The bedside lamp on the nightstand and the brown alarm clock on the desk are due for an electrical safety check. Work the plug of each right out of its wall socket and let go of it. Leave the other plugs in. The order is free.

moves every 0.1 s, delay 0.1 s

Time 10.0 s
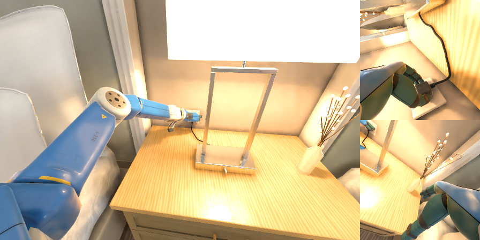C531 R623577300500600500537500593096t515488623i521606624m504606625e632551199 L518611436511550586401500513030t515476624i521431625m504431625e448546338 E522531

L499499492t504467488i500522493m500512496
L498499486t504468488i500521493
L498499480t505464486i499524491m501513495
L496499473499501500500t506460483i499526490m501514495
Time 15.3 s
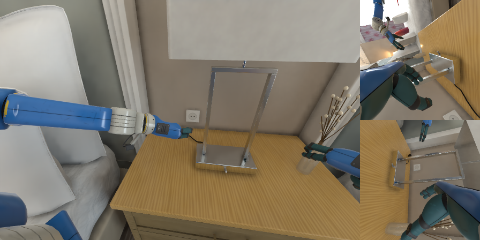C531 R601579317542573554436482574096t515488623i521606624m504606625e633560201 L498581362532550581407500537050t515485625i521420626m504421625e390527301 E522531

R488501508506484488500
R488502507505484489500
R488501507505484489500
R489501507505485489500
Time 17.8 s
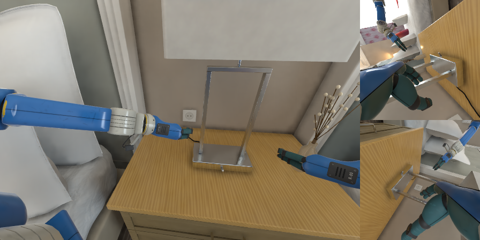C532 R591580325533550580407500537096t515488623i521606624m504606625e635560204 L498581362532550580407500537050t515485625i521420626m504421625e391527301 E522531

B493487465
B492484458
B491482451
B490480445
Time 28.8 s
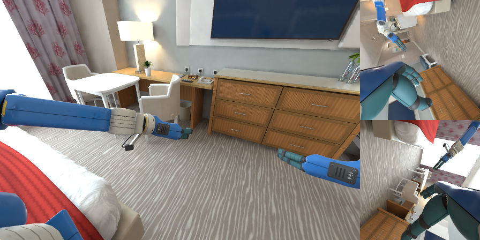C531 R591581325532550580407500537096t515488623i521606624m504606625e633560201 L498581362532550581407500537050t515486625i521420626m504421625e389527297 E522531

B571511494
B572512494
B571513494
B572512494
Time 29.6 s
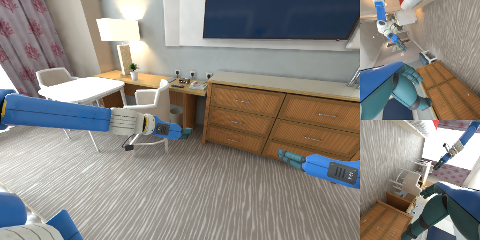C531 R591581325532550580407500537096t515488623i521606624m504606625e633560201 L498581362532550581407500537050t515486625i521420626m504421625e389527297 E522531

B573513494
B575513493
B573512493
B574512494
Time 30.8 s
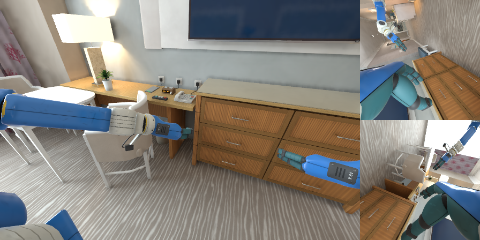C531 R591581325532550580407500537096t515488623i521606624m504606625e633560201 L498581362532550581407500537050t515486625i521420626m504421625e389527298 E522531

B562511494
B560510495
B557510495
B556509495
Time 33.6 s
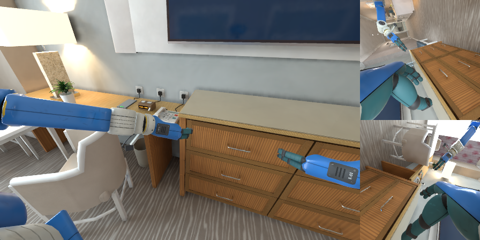C531 R591581325532550580407500537096t515488623i521606624m504606625e634560205 L498581362532550581407500537050t515486625i521420626m504421625e390527301 E522531

B511508497
B518513496
B524517495
B530522494
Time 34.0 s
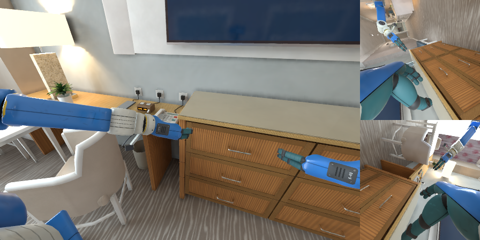C531 R591581325532550581407500537096t515488623i521606624m504606625e633560206 L498581363532550581407499537050t515486625i521420626m504421625e389527302 E522531

B535526493
B539528492
B544531491
B548535490
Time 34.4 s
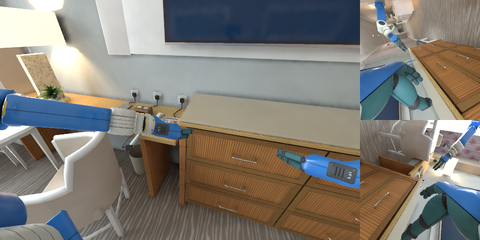C531 R591581325532550581407500537096t515488623i521606624m504606625e634560203 L498581362532550581407500537050t515486625i521420626m504421625e390527298 E522531

B552537489
B554538488
B556540488
B556541488
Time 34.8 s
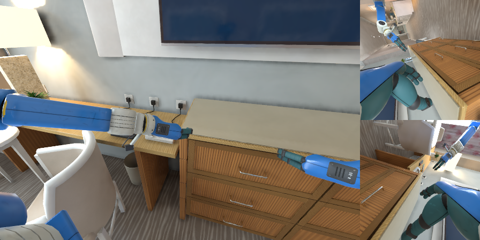C531 R591581325532550580407500537096t515488623i521606624m504606625e634560205 L498581362532550581407500537050t515486625i521420626m504421625e390527301 E522531

B557542488
B556541488
B556540489
B554538489
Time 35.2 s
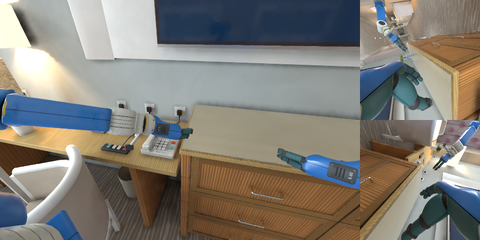C531 R591581325532550580407500537096t515488623i521606624m504606625e634560204 L498581362532550580407500537050t515486625i521420626m504421625e390527301 E522531

B551537489
B548534490
B545532491
B540529491
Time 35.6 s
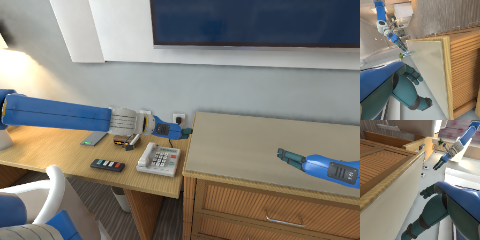C532 R591581325532550580407500537096t515488623i521606624m504606625e634560204 L498581362532550580407500537050t515486625i521420626m504421625e390527301 E522531

B535526492
B531523494
B525518495
B519513496
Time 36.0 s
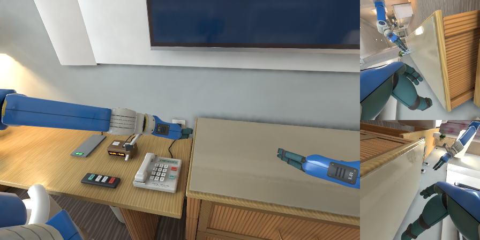C532 R591581324532550580407500537096t515488623i521606624m504606625e635560202 L498581362532550580407500537050t515486625i521420626m504421625e391527299 E522531

B513509497
B506505499
hold
hold
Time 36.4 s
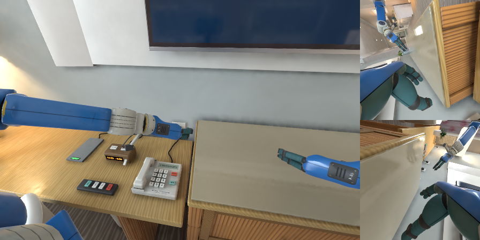C532 R591581324532550580407500537096t515488623i521606624m504606625e634560204 L498581362532550580407500537050t515486625i521420626m504421625e391527301 E522531

hold
hold
hold
hold
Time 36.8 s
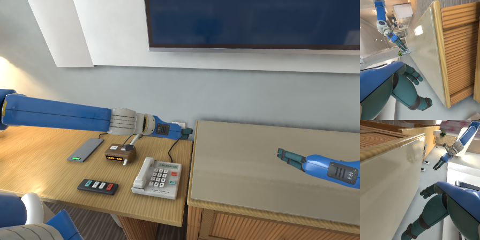C531 R591581325532550580407500537096t515488623i521606624m504606625e634560204 L498581362532550581407500537050t515486625i521420626m504421625e390527301 E522531

hold
hold
hold
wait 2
Le499505501
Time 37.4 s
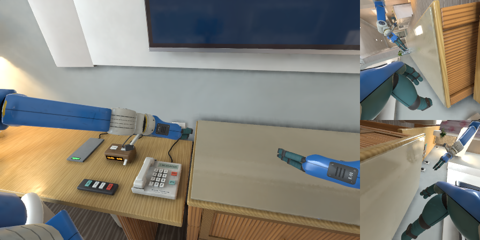C531 R591581325532550580407500537096t515488623i521606624m504606625e634560205 L498581362532550581407500537050t515486625i521420626m504421625e390527301 E522531

hold
Le497509501
hold
Le497510501
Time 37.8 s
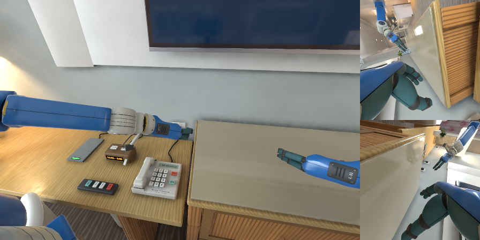C531 R591581325532550580407500537096t515488623i521606624m504606625e634560205 L498581362532550580407500537050t515486625i521420626m504421625e389530301 E522531

Le496511501
hold
Le497509501
hold
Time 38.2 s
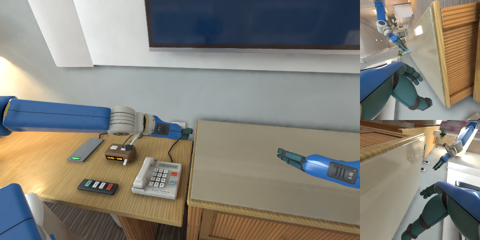C531 R591581325532550580407500537096t515488623i521606624m504606625e634560205 L498581362532550581407500537050t515486625i521420626m504421625e388533302 E522531

Le496512501
hold
Le497513501
Le497512501
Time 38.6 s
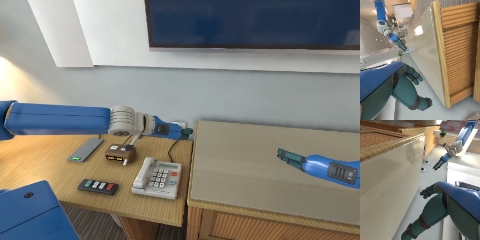C531 R591581325532550580407500537096t515488623i521606624m504606625e634560205 L498581362532550580407500537050t515486625i521420626m504421625e387537302 E522531

Le498515502
Le498514502
Le498517502
Le498519502
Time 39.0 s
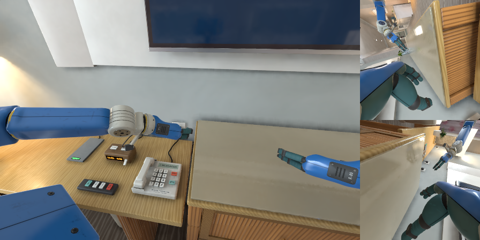C531 R591581325532550580407500537096t515488623i521606624m504606625e634560205 L498581362532550581407500537050t515486625i521420626m504421625e386543302 E522531

Le498521502
Le497525502
Le499530503
Le499534503
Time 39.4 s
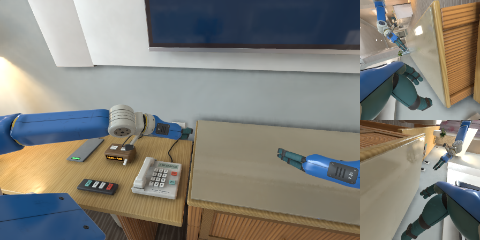C531 R591581325532550580407500537096t515488623i521606624m504606625e634560205 L498581362532550580407500537050t515485625i521420626m504421625e385553303 E522531

Le502540503
Le504545503
Le507547503
Le512551503
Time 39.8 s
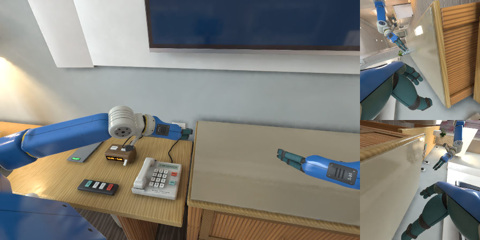C531 R591581325532550580407500537096t515488623i521606624m504606625e634560205 L498581362532550580407500537050t515486625i521420626m504421625e386570304 E522531

L495499502e511540500
L487502508499498500500e501519494
L476505516498497501500e493501490
L466508524497497501500
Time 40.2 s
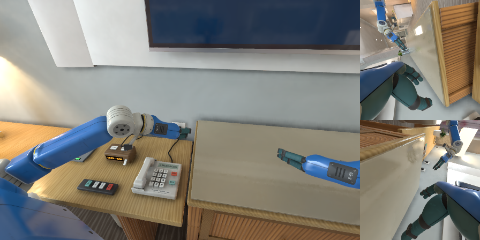C531 R591581325532550580407500537096t515488623i521606624m504606625e634560205 L494582364531551580407500536050t515485625i521420626m504421625e387579302 E522531

L459510528497496501500
L456510530496495501500
L456510531496495501500
L457510531497496501500
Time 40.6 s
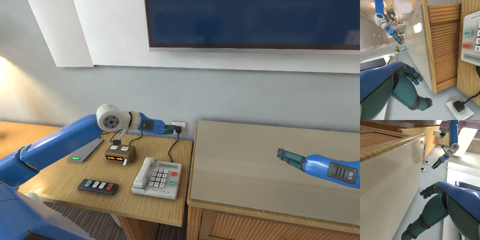C531 R591581325532550580407500537096t515488623i521606624m504606625e634560205 L476587378525556579405501530050t515485625i521420626m504421625e383579296 E522531

L456511531497496501500
L457510529496495501500
L457510530496495501500
L457510530496495502500
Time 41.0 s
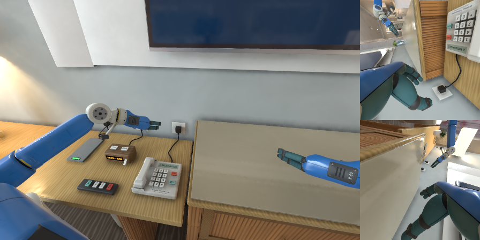C531 R591581325532550580407500537096t515488623i521606624m504606625e634560205 L460591388521560577403501525050t515486625i521420626m504421625e383581295 E522531

L457510530496496502500
L457511530496495502500
L460510528497496501500
L463508526497496501500e507497512
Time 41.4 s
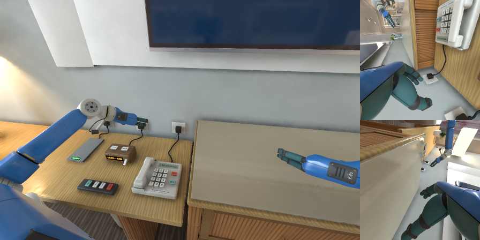C531 R591581325532550580407500537096t515488623i521606624m504606625e634560205 L441597402515565575402501519050t515486625i521420626m504421625e386583299 E522531

L470506520498496501500
L478504514
L487501508499498501500
L495499503
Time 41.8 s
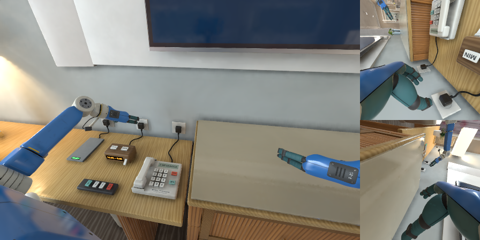C531 R591580325532550580407500537096t515488623i521606624m504606625e634560204 L432599409512567574401500516050t515486625i521420626m504421625e388581302 E522531

hold
hold
hold
hold
L502506505
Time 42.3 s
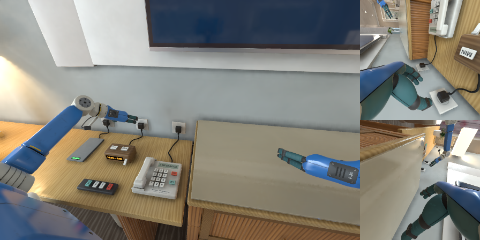C531 R591580325532550580407500537096t515488623i521606624m504606625e634560205 L431600410511567573401500515050t515486625i521420626m504421625e388581302 E522531

L505514513
L508525523
L510531529
L510533529501500500500
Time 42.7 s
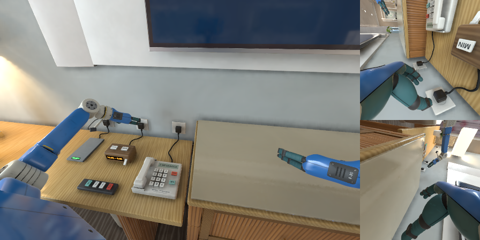C531 R591581325532550580407500537096t515488623i521606624m504606625e634560204 L434611419512567573401500516050t515485625i521420626m504421625e396585309 E522531

L509530527
L508524522
L506518518
L504513514
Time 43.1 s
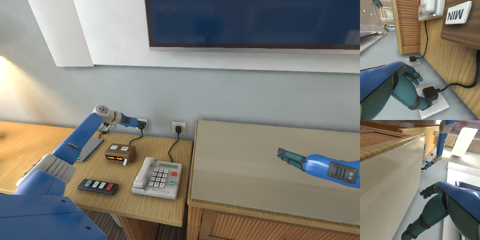C531 R591580325532550580407500537096t515488623i521606624m504606625e634560204 L436620428512567574401500516050t515486625i521420626m504421625e407588318 E522531

L503510511
L502507509
L502506507
L501503504
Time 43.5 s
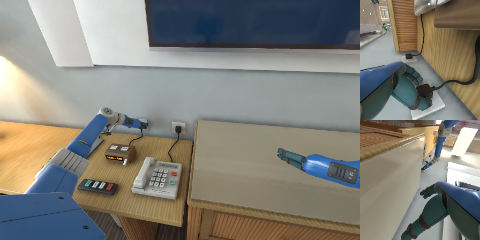C531 R591580325532550580407500537096t515488623i521606624m504606625e634560204 L437624432512567574401500516050t515485625i521420626m504421625e414587322 E522531

hold
hold
Lt500495500i501506500m500505500
hold
Li500506500m500505500
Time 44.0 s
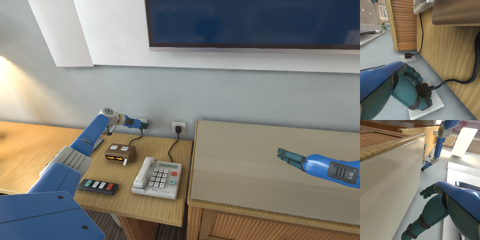C531 R591580325532550580407500537096t515488623i521606624m504606625e634560204 L438625433512567574401500516046t515483625i521423626m504423625e414587323 E522531

Lt500496500i500507500m500505500
Lt500496500i500507500m500505500
Lt500496500i500508500m500505500
Lt500500499i500508500m500505500
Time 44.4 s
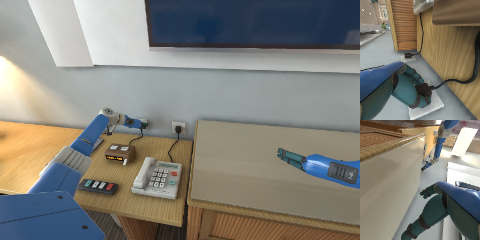C531 R591580325532550580407500537096t515488623i521606624m504606625e634560204 L437625433511567574401500516035t515480625i521431626m504429625e414587323 E522531

Li500502499m500505500
Lm500505500
Lt501483497i499514496m500504498
Lt503468491i499523492m500508496
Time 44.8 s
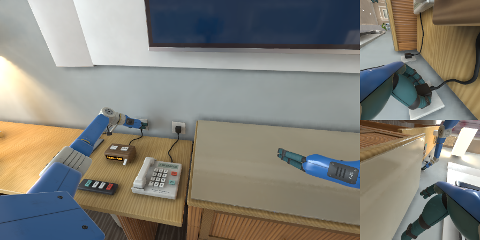C531 R591581325532550580407500537096t515488623i521606624m504606625e634560204 L438625433512567574401500516034t515481624i521432626m504433626e414587323 E522531

Lt504457484i499530488m501512495
Lt504459484m501512495
L498498495i500530488
L498497490
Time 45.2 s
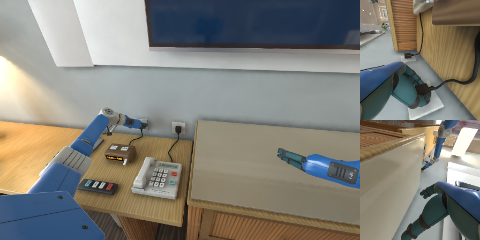C531 R591581325532550580407500537096t515488623i521606624m504606625e634560204 L437625432511567574401500516030t513478624i516433625m504433625e414587322 E522531

L497497485
L496497478
L496497471500500502500
L499497469500500505500e472505475
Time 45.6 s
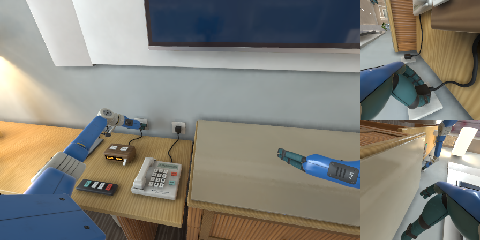C532 R591581324532550580407500537096t515488623i521606624m504606625e634560203 L437625427511567574401500515030t513478624i519434626m504433625e406591315 E522531

L506501477500500510500e478497483
L513504488500499515500e488492494
L516505494499499518500
L516504494499499519500
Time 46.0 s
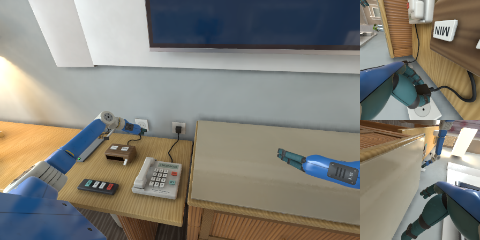C531 R591581325532550580407500537096t515488623i521606624m504606625e634560204 L439626421500567574402484514030t513478624i519434626m504433624e400589312 E522531

L516505493499498519500
L516506493500498519500
L515506494500499519500
L514507494499499519500
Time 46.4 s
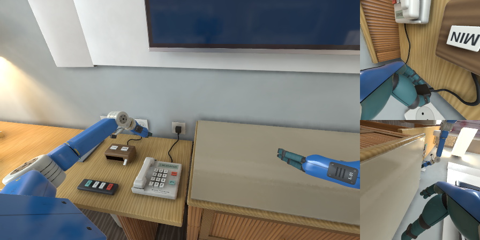C531 R591581325532550580407500537096t515488623i521606624m504606625e634560205 L445629419480564574410458512030t513478624i519434626m505433624e401585315 E522531

L514510494499498518500
L514511494500498518500
L513511495500498517500
L512510496500499515500
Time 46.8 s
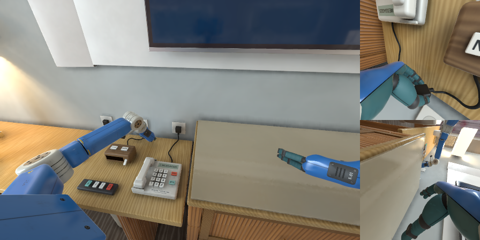C531 R591581325532550580407500537096t515488623i521606624m504606625e634560204 L450633417463557573424436511030t512478624i519434626m505433624e407585319 E522531

L509508497499499511500
L505505497499499507500
L503501497500499504500
hold
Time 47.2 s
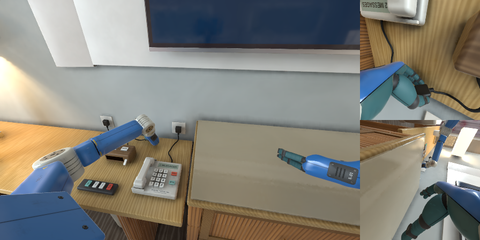C531 R591581325532550580407500537096t515488623i521606624m504606625e634560204 L453636416454551573434425510030t512478624i519434626m505433624e411586321 E522531

hold
hold
hold
hold
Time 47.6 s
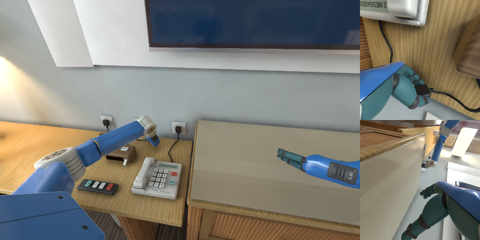C531 R591581325532550580407500537096t515488623i521606624m504606625e634560204 L453636416453550573434425510030t512478624i519434626m505433624e411586321 E522531

Lt504478494i501516495m500506498
Lt501500500i500501500m500501500
Lt500502500i499498500m500498500
Lt501503500i499496500m500496500
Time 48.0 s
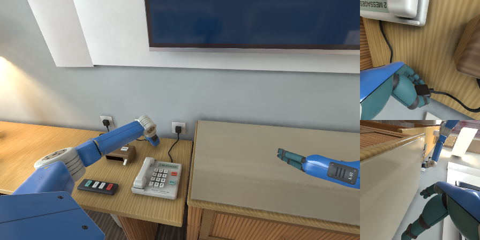C531 R591581325532550580407500537096t515488623i521606624m504606625e634560204 L453636416454550573434425510033t511480624i519434626m505432625e411586321 E522531

Lt502507499i500487499m500489500
Lt504509500i501484499m500485500
Lt503505500i502490499m500490500
Lt502500501i502498500
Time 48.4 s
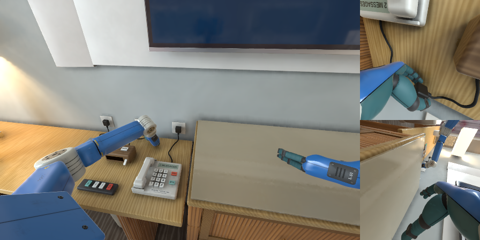C531 R591581325532550580407500537096t515488623i521606624m504606625e634560204 L453636416453551573434425510055t514488624i519420625m505417625e411586321 E522531

L502495497
L504489492t501498500
L506482488
L507478485
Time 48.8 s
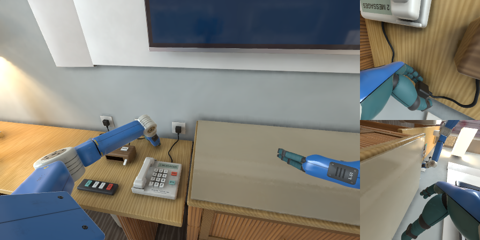C531 R591581325532550580407500537096t515488623i521606624m504606625e634560204 L454633413453551573434425510053t515486624i521420625m505417625e410585321 E522531

L508472483m499501501
L507465480m499504501
L506458478
L505453476
